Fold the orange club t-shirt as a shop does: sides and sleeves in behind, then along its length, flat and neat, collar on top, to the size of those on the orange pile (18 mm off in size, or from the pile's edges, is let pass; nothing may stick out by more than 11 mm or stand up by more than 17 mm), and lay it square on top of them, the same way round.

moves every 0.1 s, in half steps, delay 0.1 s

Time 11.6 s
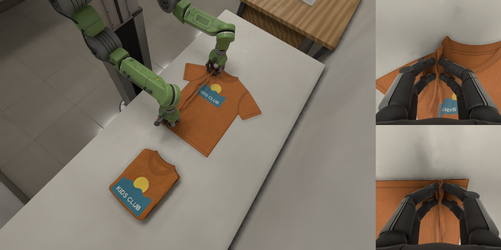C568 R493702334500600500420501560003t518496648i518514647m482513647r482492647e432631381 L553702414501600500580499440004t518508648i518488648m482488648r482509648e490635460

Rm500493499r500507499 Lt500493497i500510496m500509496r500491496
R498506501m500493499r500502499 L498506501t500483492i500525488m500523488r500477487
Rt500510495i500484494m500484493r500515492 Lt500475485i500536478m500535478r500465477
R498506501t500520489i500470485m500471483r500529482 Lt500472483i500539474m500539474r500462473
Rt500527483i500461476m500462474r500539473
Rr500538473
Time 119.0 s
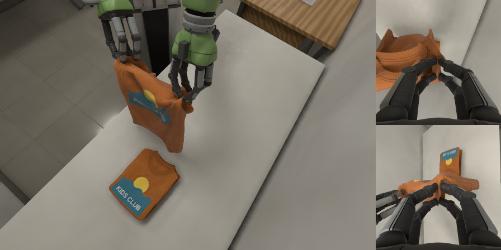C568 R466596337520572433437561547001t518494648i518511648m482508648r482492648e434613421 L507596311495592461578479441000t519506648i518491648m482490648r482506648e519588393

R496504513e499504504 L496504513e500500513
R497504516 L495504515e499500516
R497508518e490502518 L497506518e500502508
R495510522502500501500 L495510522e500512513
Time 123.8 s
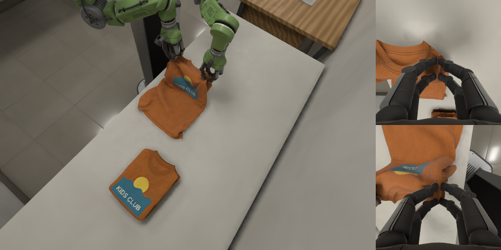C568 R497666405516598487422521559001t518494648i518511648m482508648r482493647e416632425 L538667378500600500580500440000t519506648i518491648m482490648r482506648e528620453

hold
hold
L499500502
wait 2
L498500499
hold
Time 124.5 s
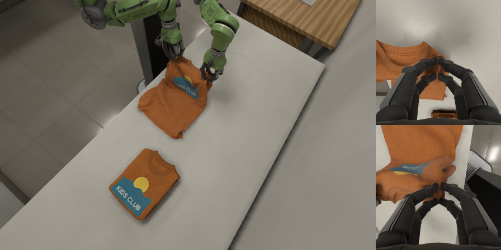C568 R497666405516598487422521559001t518494648i518511648m482508648r482493647e416632425 L538667378500600499580500440000t519506648i518490648m482490648r482506648e528620453

hold
L499500502
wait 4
Rt500527483i500461475m500463474r500536475
Rt500510492i500479487m500481487r500518488
Rt500486498i500507497m500510497r500489498
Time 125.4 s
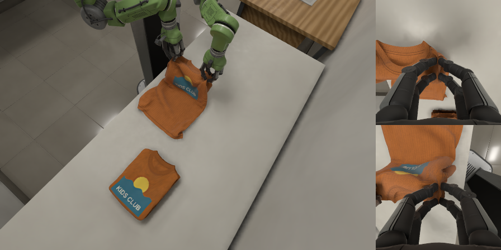C568 R497666405516598487422521559001t518493647i518511648m482508647r482493647e416632425 L538667378500600499580500440000t519506648i518491648m482490648r482506648e528621453

Rt501476499i500522499m500524499r500475500
Rt501473500i500526501m500528501r500471501
Rt500484500i500518501m500519501r500481501
Rt500495500i500507500m500507500r500493500
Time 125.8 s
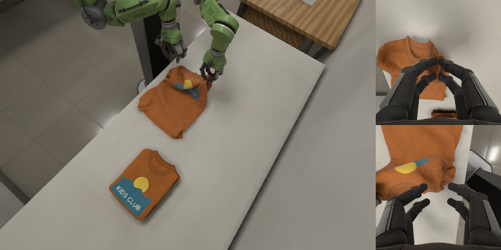C568 R497666405516598487422521559050t519466646i518532646m482533647r482467646e416632425 L538667378500600499580500440000t519506648i518490648m482490648r482506648e528621453

Ri500501500m500501500
Rm500499500r500501500
R499496502t500501500
R499492502
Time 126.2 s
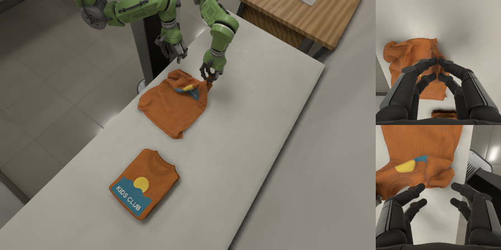C568 R497666405516598487422521559051t519467646i518533646m482533646r482467646e416632425 L538667378500600500580500440000t519506648i518490648m482490648r482506648e528621453

R499486502
R500482500
R499484497500502500500
R497488495502504501500
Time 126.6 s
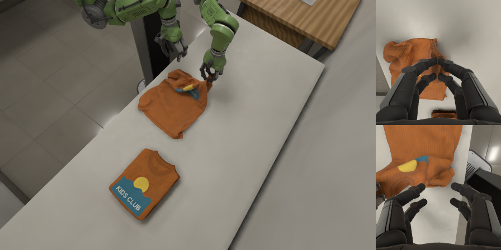C568 R497663404516598487422521559050t519467646i518533646m482533646r482467646e417631425 L538667378500600499580500440000t519506648i518490648m482490648r482506648e528621453

R494486492502506501500
R491484487502508501500
R488482477503510503500
R483484467503512503500
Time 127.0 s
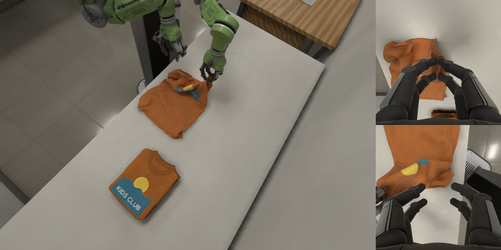C568 R495660401515598489426519564050t519467646i518533646m482533646r482467646e418630426 L538667378500600499580500440000t519506648i518490648m482490648r482506648e528621453

R478486456503514503500
R474490448503516503500
R473496439503516503500
R471500432503514503500
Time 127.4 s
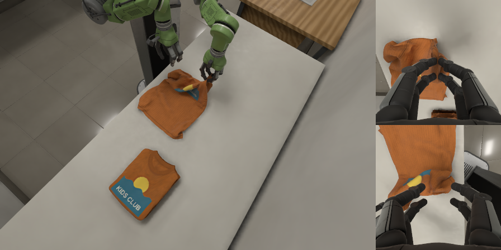C568 R490658390512599490433515572050t519467646i518533646m482533646r482467646e421628428 L538667378500600499580500440000t519506648i518490648m482490648r482506648e528621453

R466504427503514503500
R465506424503514503500
R463510422503514503500
R463514417503514505500
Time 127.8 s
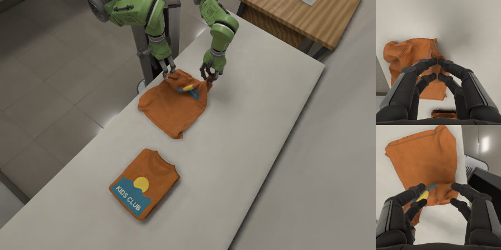C568 R483659374509599493440511579050t519467646i518533646m482533646r482467646e427627428 L538667378500600499580500440000t519506648i518490648m482490648r482506648e528621453

R461516415501516504500
R461518417501514504500
R461522417503514503500
R460524419503514503500
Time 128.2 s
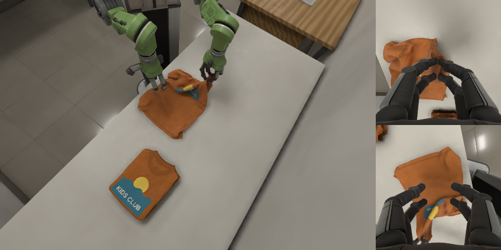C568 R475663356506600495449507586050t519467646i518533646m482533646r482467646e434628421 L538667378500600499580500440000t519506648i518490648m482490648r482506648e528621453

R462524421501516504500
R463524424501514504500
R465526431503514503500
R467526437503514503500
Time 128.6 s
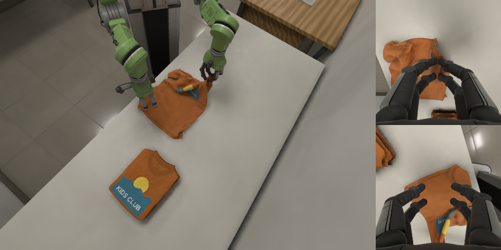C568 R467669340504600498458503591050t519467646i518533646m482533646r482467646e438628410 L538667378500600499580500440000t519506648i518490648m482490648r482506648e528621453

R470524447501514504500
R476520455501512504500
R481516467501510503500
R486512477499508502500
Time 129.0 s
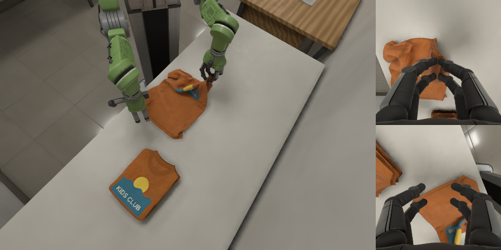C568 R461674330501600500466500594050t519467646i518533646m482533646r482467646e439628402 L538667378500600500580500440000t519506648i518490648m482490648r482506648e528621453

R489510488499506502500
R494506492499504502500
R498502499500502500500
hold
